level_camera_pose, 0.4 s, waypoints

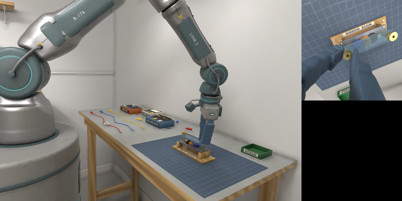R 209 267 738, 0 99 17, 5 -17 98, 18. Base. Camera 344, 1 17 98, 100 -4 0
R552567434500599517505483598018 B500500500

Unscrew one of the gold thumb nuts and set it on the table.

R550567434485598510420482557000
